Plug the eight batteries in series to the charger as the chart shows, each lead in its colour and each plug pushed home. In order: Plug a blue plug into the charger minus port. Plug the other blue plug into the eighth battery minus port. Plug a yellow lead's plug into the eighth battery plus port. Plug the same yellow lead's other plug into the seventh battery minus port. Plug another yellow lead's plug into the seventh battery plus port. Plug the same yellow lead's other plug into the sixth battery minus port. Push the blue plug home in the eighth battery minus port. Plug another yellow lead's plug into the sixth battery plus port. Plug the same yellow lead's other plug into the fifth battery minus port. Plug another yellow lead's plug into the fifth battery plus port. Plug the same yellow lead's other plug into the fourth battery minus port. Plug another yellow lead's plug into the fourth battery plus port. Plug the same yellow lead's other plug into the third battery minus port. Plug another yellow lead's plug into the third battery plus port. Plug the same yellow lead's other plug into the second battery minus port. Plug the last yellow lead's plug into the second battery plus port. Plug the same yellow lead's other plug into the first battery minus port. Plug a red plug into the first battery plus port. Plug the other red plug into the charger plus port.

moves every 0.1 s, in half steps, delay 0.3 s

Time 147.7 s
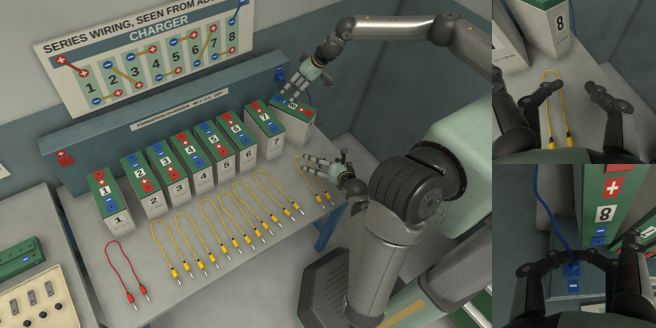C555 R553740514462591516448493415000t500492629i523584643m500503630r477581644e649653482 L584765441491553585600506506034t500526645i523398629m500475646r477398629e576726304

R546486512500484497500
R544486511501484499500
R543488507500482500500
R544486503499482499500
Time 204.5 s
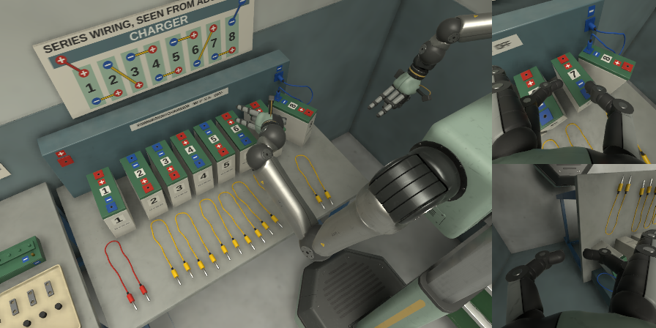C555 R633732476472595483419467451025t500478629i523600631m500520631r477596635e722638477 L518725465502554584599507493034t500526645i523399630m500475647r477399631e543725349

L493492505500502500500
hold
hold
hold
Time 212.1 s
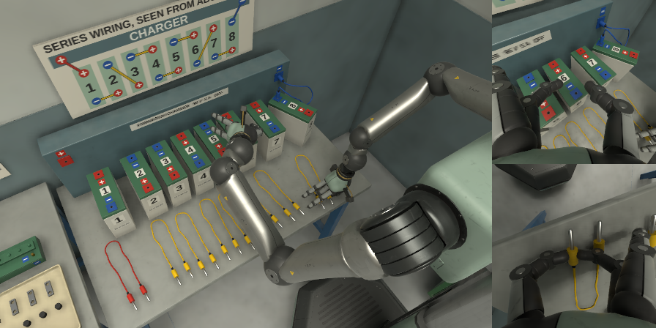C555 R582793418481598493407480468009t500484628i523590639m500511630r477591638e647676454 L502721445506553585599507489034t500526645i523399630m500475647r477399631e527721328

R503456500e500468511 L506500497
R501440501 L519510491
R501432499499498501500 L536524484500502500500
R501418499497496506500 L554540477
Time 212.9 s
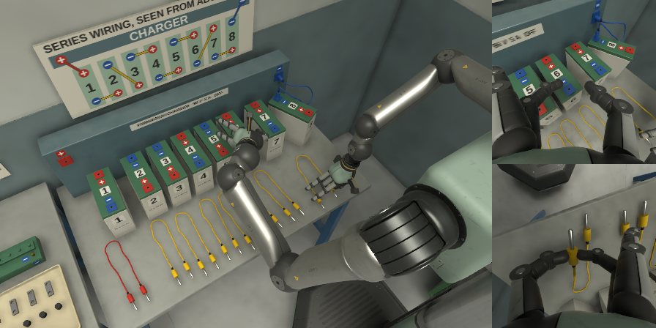C555 R582777418479598492408478467009t500484628i523583643m500511630r477587641e651666458 L509727442507553585599507488034t500526645i523399630m500475647r477399631e533725323

R500388500493492513500e553440511 L572556469
R500390500493492513500e547442505 L574556467500502500500
R500392500495492512500 L574556467501502501500
R500390497495492512500 L572554469500504503500
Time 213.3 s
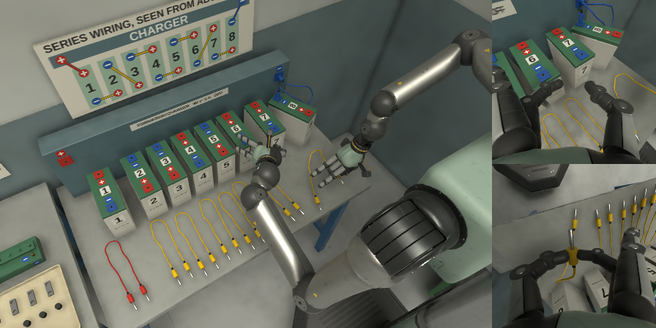C555 R582754418471595486413468462009t500484628i523583643m500511630r477587641e661652462 L525739436509553585599506486034t500526645i523399630m500475647r477399631e548731312

R500392497493492513500 L572556469
R500394500493492513500e551454492 L572556469500502500500
R500400500495492512500e542454490 L574556467
R500414497496494507500 L571552468500502500500
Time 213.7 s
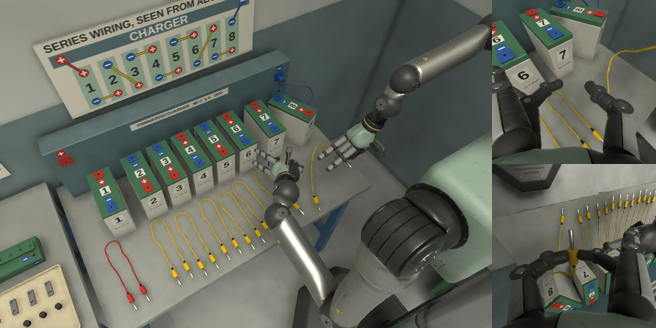C555 R582727418463591480420457458009t500484628i523583643m500511630r477587641e675638462 L542752428511553584598507483034t500526645i523399630m500475647r477399631e568732299

R500428497 L565550471500504500500
R500438497499498501500 L551540477
R499440499 L535528483
R499440499 L518514489
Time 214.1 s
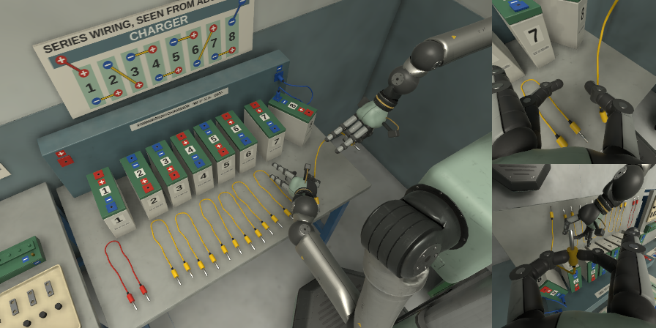C555 R582709419457587475425451456009t500484628i523583643m500511630r477587641e681631461 L556763422512553584598507482034t500526645i523399630m500475647r477399631e579730291

R499440499e507466490
R500450503e508470491 L501498499
R502462507
R505486518
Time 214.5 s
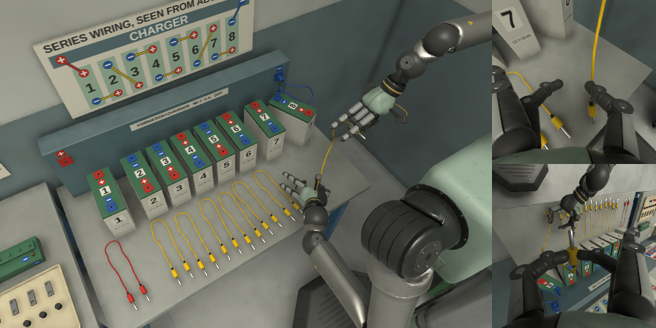C555 R582695419457586474426450456009t500484628i523583643m500511630r477587641e683625459 L564769419513553584598507481034t500526645i523399630m500475647r477399631e585728287

R504508525
R503512517
R502504504
hold
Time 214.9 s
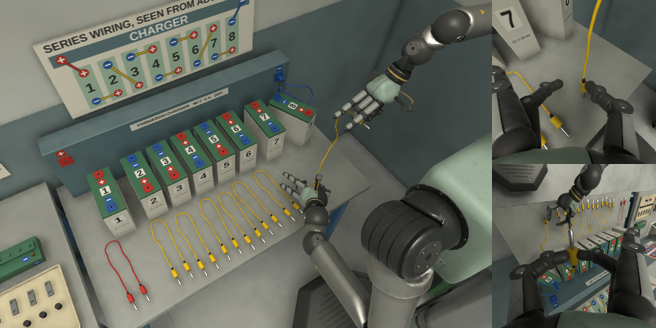C555 R582688421457587474426450455009t500484628i523583643m500511630r477587641e686620458 L564769419513553584598507481034t500526645i523399630m500475647r477399631e585728287

hold
R500498497
hold
hold
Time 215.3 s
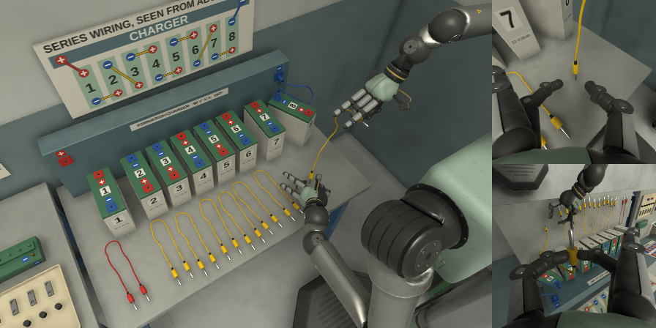C555 R582690424457587474426450456009t500484628i523583643m500511630r477587641e686622458 L564769419513553584598507481034t500526645i523399630m500475647r477399631e585728287

hold
hold
hold
hold
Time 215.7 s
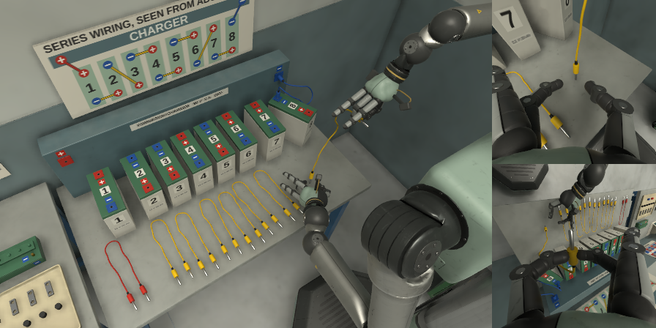C555 R582690424457587474426450456009t500484628i523583643m500511630r477587641e686622458 L564769419513553584598507481034t500526645i523399630m500475647r477399631e585728287

hold
R500494497 L502498507492500500500
R500490497 L505496518482500502500
R501492499 L507496528472498504500
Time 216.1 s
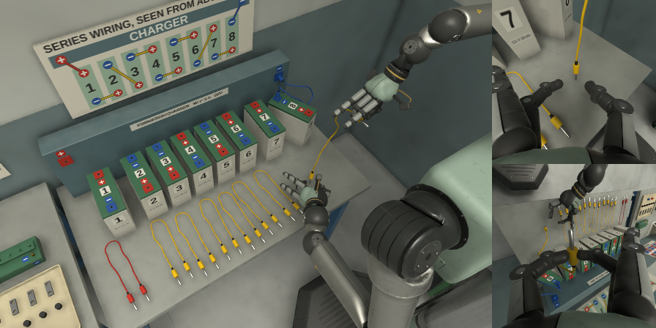C555 R582690423457587474426450456009t500484628i523583643m500511630r477587641e686622458 L564769419513553584598507481034t500526645i523399630m500475647r477399631e585728287

R501496499 L508496532465496506500
L510494534465496506500
L510496534465498506500
L508502532468498506500
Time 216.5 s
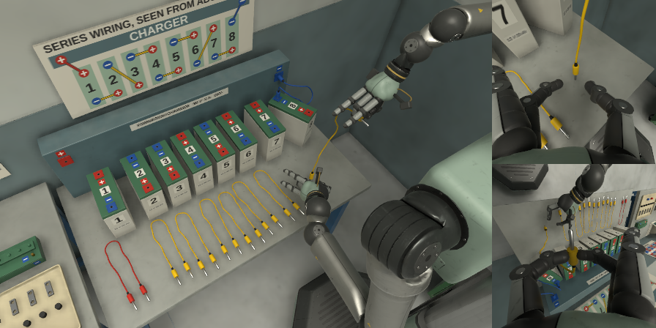C555 R582688423457587474426450455009t500484628i523583643m500511630r477587641e686621458 L565769422512563577598506481034t500526645i523399630m500475647r477399631e584730294

L507508531475498504500
L504518525485498502500
L502524518
L500516508
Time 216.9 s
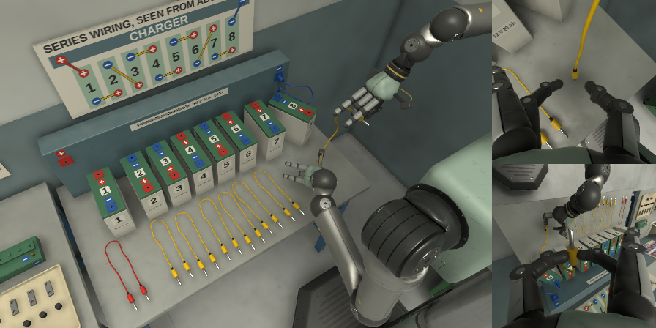C555 R582688424457587474426450456009t500484628i523583643m500511630r477587641e686621458 L567769429507581559598505481034t500526645i523399630m500475647r477399631e581733309

hold
hold
hold
L500508497510500498500e492500485
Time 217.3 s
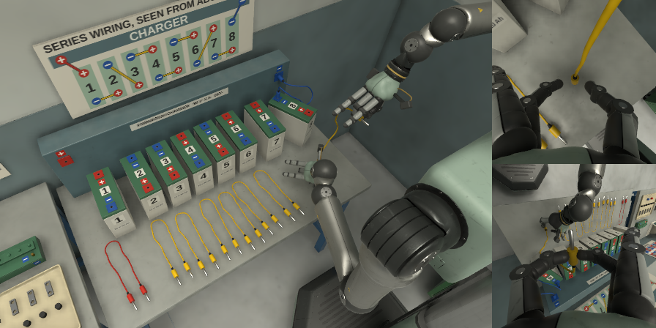C555 R582688424457587474426450456009t500484628i523583643m500511630r477587641e687621458 L568774434506585553598504482034t500526645i523399630m500475647r477399631e577734314

L500518497520500496500e492500468
L500522497524502498500e497500462
L501522499524500498500e500498467
L502522504515500498500
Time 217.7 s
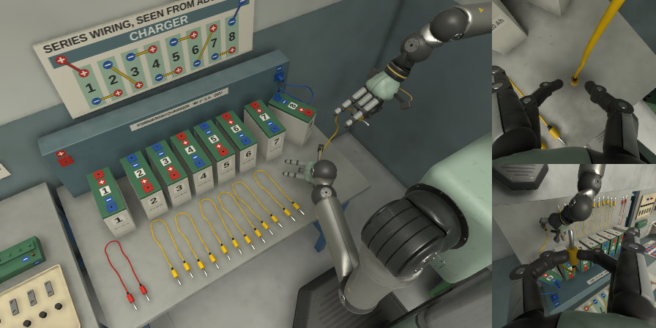C555 R582688424457587474426450456009t500484628i523583643m500511630r477587641e687621458 L568774434506583555598504482034t500526645i523399630m500475647r477399631e576734313

L502520510
L500512511
hold
hold
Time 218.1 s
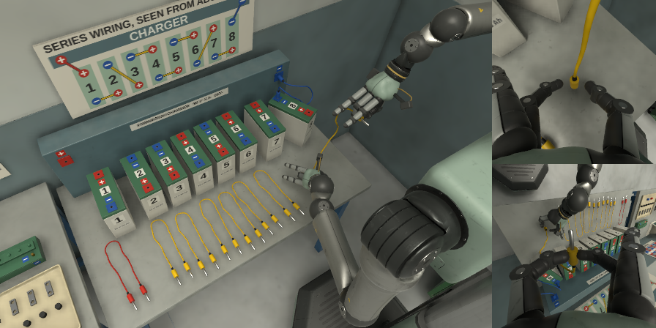C555 R582688423457587474426450455009t500484628i523583643m500511630r477587641e687621458 L568779435508574567598505482034t500526645i523399630m500475647r477399631e575733307

Lt500498500m500502500r500498498
Lt500494500m500505500
hold
Lt500494500m500505500r500498498
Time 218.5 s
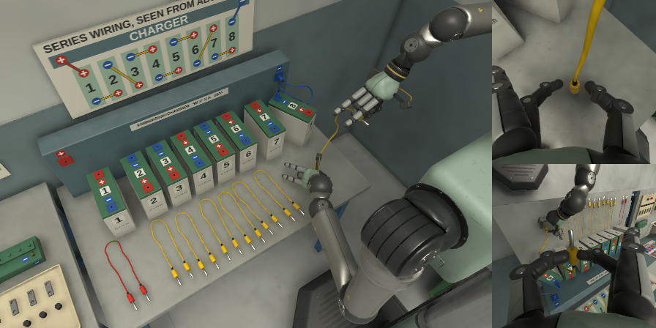C555 R582688424457587474426450456009t500484628i523583643m500511630r477587641e687621458 L568781436508574567598505482034t500526645i523399630m500475647r477399631e575733308

Lt500494500m500505500
L500498497t500494500m500505500
Lt500494500m500505500
Lt500494500m500505500
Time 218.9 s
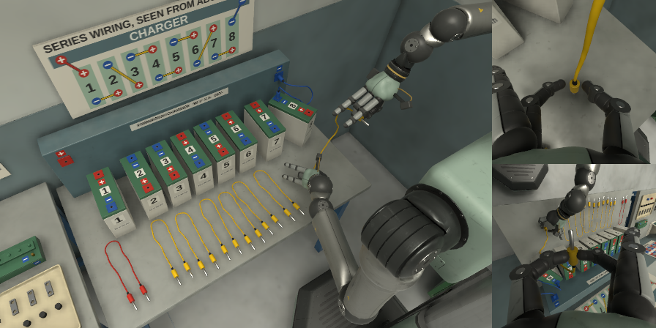C555 R582688424457587474426450456009t500484628i523583643m500511630r477587641e687621458 L568781436508574567598505482024t500521645i523399630m500480647r477400631e575733308

Lt500494500m500505500
Lt500495498i500499499m500507497r500498498
Lt500488494i500502501m500521490r500501500
Lt500480489i500505504m500532482r500503503
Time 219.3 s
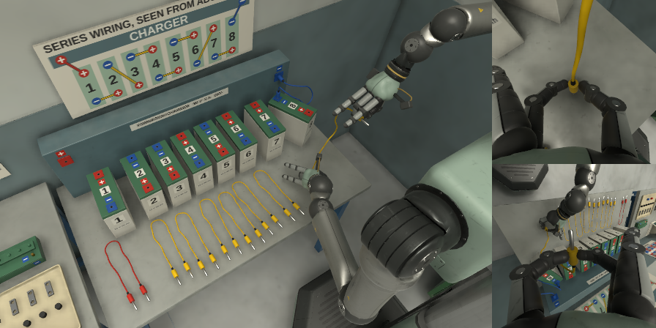C555 R582688423457587474426450456009t500484628i523583643m500511630r477587641e687621458 L568781436508574567598505482014t500516645i523399630m500484647r477400631e575733308

Lt500478488i500507505m500533481r500506504
Li500506504m500533481r500505504
Li500504503r500506504
Lr500507504
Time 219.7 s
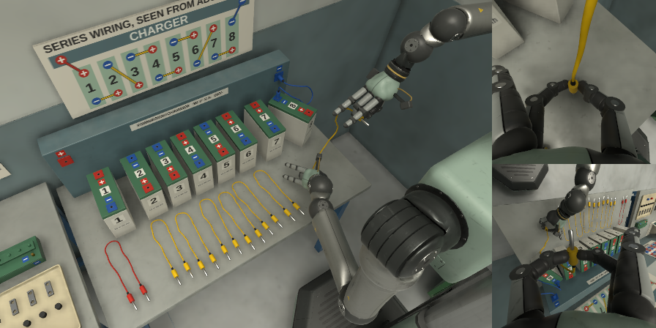C555 R582688424457587474426450456009t500484628i523583643m500511630r477587641e687621458 L568781436508574567598505482010t500513644i523404635m500486646r477403635e575733308

Li500499499r500505503
Lr500506503
Lr500507504
hold
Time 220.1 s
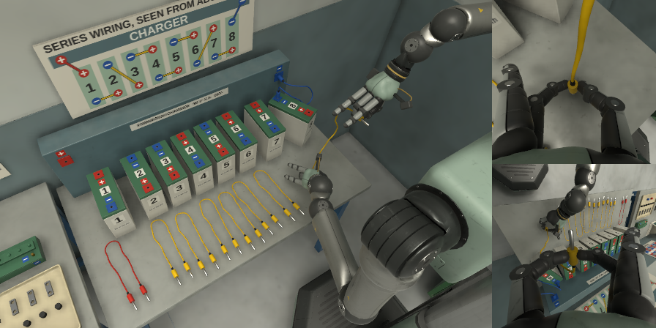C555 R582688423457587474426450456009t500484628i523583643m500511630r477587641e687621458 L568781436508574567598505482009t500513644i523412640m500486646r477410639e575733308

Li500497498r500506503
hold
hold
Lm500534481r500502501
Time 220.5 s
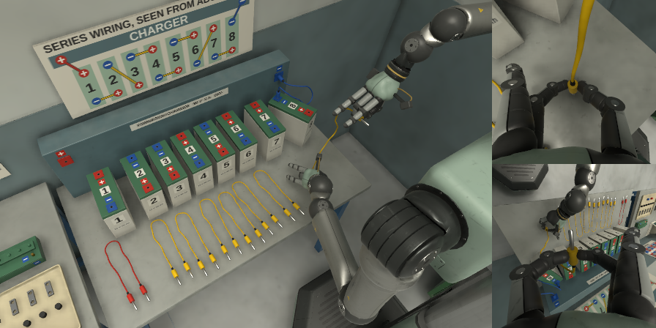C555 R582688423457587474426450456009t500484628i523583643m500511630r477587641e687621458 L568781436508574567598505482009t500513644i523415642m500486646r477417643e575733308

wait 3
R508508512503496508500 L498476496
R518518528508490518500 L499450499501500501500
R527526541511486526500 L502430507503496503500
R533532550515484531500 L503420514504494501500
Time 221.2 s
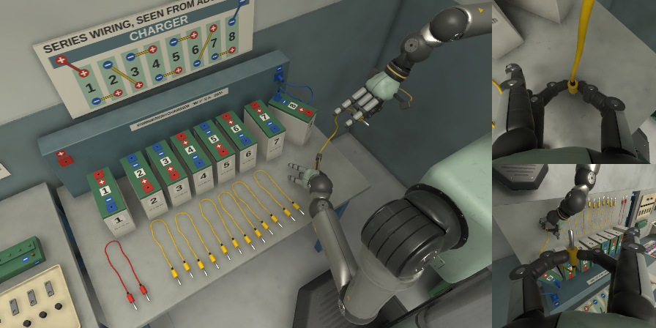C555 R582688424457586474426450455009t500484628i523583643m500511630r477587641e687621458 L568781436508574567598505482009t500513644i523415642m500486646r477422645e575733308

R535536554517484532500 L502406521507490501500
R532536554518484533500 L498394528510486504500e475502524
R528534553518484533500 L498390531510484504500e452502534
R528534553520484532500 L497392535510484504500e433500549
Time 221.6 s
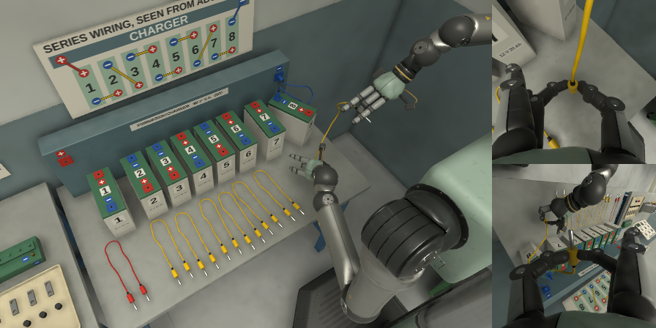C555 R588695434443578476443441443009t500484628i523583643m500511630r477587641e701631456 L568765438505572569599507485009t500513644i523415642m500486646r477422645e577733309

R530536553521486530500 L499398548513484504500e414494573
R530536553522488532500 L498408564513484504500e403484596
R529536554524490533500 L497430579513484504500e422472611
R528536553524490533500 L497450595513482504500
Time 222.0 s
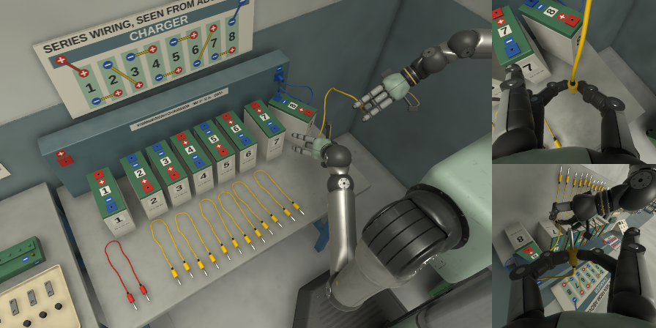C555 R594702446427565479465439429009t500484628i523583643m500511630r477587641e719642449 L568742446495567574600510498009t500513644i523414642m500486646r477422645e568734316

R524538547525492532500 L497472603513484504500
R520542543527494530500 L497486606513486504500
R510544539527494530500 L498496602511488502500
R501548534527496530500 L498500591510488501500e530470571
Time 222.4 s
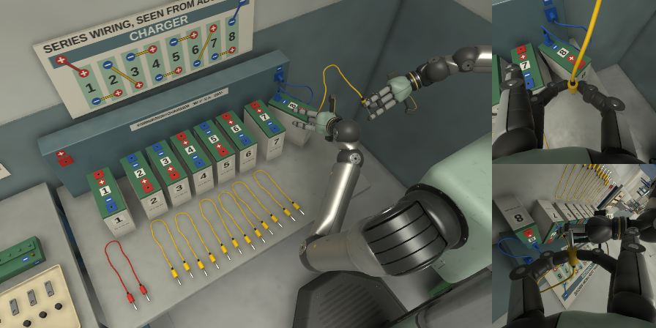C555 R600710458415550483485446417009t500484628i523583643m500511630r477587641e728648442 L567729465484560579599512511009t500513644i523414642m500486646r477422645e552728338

R493552526529498530500 L498516558508492500500
R485556522529498530500e459540527 L498528526
R478558515529500530500 L499522504
R472560512529502530500
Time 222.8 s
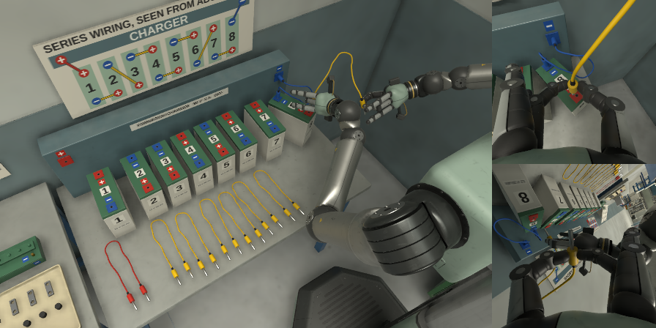C555 R602720467406532488499462408009t500484628i523583643m500511630r477587641e728654442 L567728487475553581597513521009t500513644i523414642m500486646r477422645e557722356

R471564511529504527500
R471560511528506526500
R475548507522506523500
R482534502516504518500
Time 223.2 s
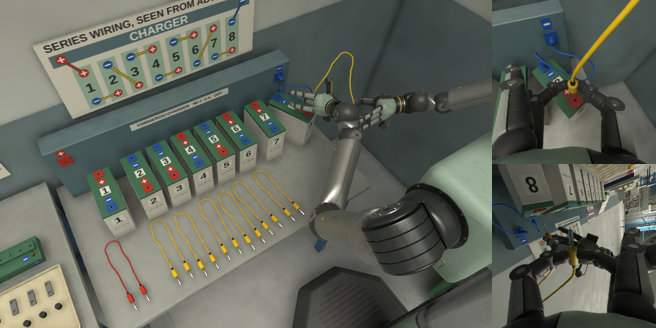C555 R597733471401514493505484401009t500484628i523583643m500511630r477587641e718665447 L566732488475552582597513522009t500513644i523414642m500486646r477422645e559721358

R492518500
R497504497503502503500
hold
hold
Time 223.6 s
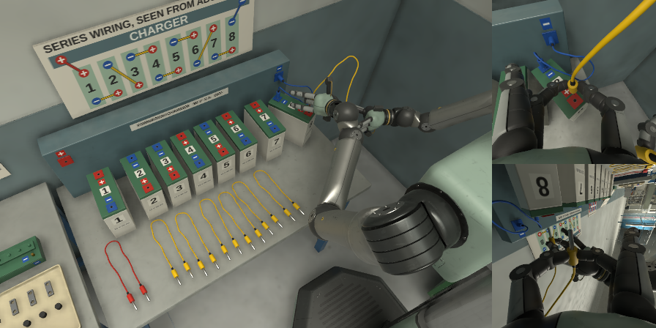C555 R593743473400500496504499400009t500484628i523583643m500511630r477587641e707681447 L567732489475552582597513522009t500513644i523414642m500486646r477422645e559721358

R499496499
L500504497
L503518494499500499500
L504526493496500499500
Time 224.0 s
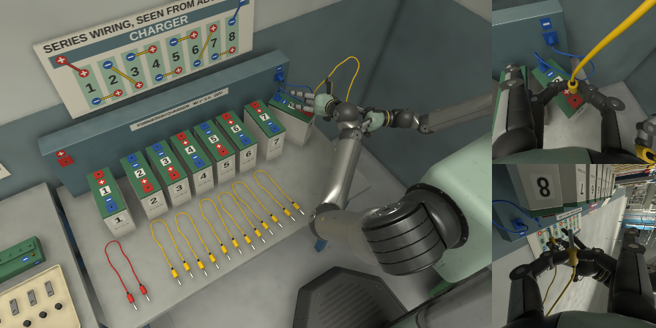C555 R593743473400499497503500400009t500484628i523583643m500511630r477587641e706683447 L567732488475552582597513522009t500513644i523414642m500486646r477422645e559721358

L503524494
L501522496
L500520494
L498520496
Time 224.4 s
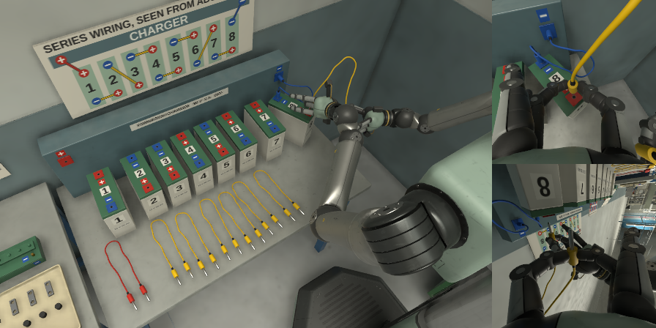C555 R593743473400499497503500400009t500484628i523583643m500511630r477587641e706683447 L567736488475554581597513522009t500513644i523414642m500486646r477422645e560722357

L497524497500500503500
L497528497499500504500
L498528496499500504500e494500500
L497534494t500480491e496500499
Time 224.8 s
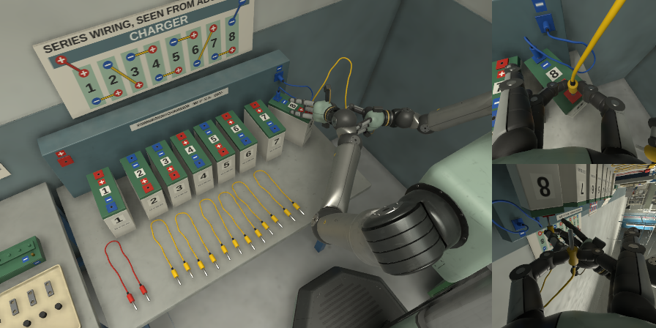C555 R593743473400499497503500400009t500484628i523583643m500511630r477587641e706683447 L567741488475554580597513522009t500513644i523414642m500486646r477422645e561723356

L497534494
L498534496
L498526496
hold
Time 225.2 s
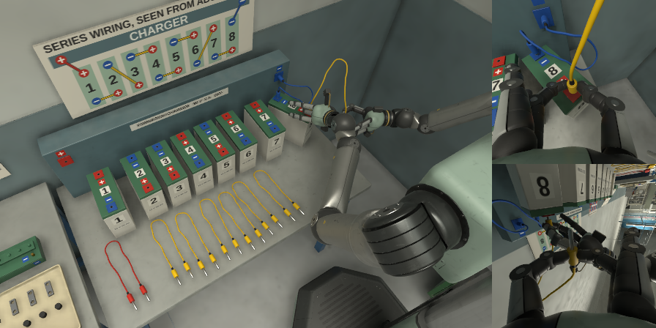C555 R593743473400499497503500400009t500484628i523583643m500511630r477587641e706683447 L567745488474553581596515522009t500512644i523414642m500485646r477422645e560723356

hold
hold
L498508496t500484492m500530484
L500502497t500493497i500499499m500514495
Lt500501500i500499500m500500501
